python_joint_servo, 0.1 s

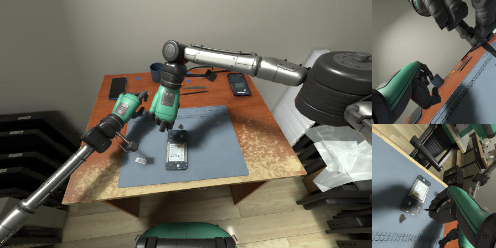R joints 91 10 -93 70 116 -85 -119, 459 62 846, 16 20 -97, -98 15 -13, 1, tips 13 35 124, 21 50 123, 4 52 123, -9 33 67, -19 34 62. L joints 9 39 -22 106 -19 -4 46, 574 162 824, 74 -24 -63, -53 37 -76, 11, tips 17 -29 106, 18 -65 108, 7 -44 74, -10 -40 66, -21 -39 60. Torso joints 217. Base. Head 0 44. Camera 148 1 1258, 60 0 -80, 0 -100 0
right.servo_j([1.596, 0.183, -1.624, 1.226, 2.028, -1.489, -2.084])
right.gripper.move(0.001)
right.move_thumb(0.013, 0.035, 0.124)
right.move_index(0.021, 0.050, 0.123)
right.move_middle(0.004, 0.052, 0.123)
right.move_ring(-0.009, 0.033, 0.067)
right.move_little(-0.019, 0.034, 0.062)
left.servo_j([0.157, 0.678, -0.390, 1.854, -0.323, -0.062, 0.799])
left.gripper.move(0.011)
left.move_thumb(0.017, -0.029, 0.106)
left.move_index(0.018, -0.065, 0.108)
left.move_middle(0.007, -0.044, 0.074)
left.move_ring(-0.010, -0.040, 0.066)
left.move_little(-0.021, -0.039, 0.060)
torso.move(0.217)
base.move(0.000, 0.000, 0.000)
head.move(0.003, 0.766)

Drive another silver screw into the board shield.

right.servo_j([1.593, 0.190, -1.624, 1.238, 2.024, -1.468, -2.035])
right.gripper.move(0.000)
right.move_thumb(0.012, 0.038, 0.124)
right.move_index(0.021, 0.049, 0.123)
right.move_middle(0.004, 0.050, 0.122)
right.move_ring(-0.009, 0.032, 0.068)
right.move_little(-0.019, 0.033, 0.063)
left.servo_j([0.157, 0.678, -0.390, 1.854, -0.323, -0.061, 0.799])
left.move_thumb(0.017, -0.028, 0.106)
head.move(0.004, 0.766)
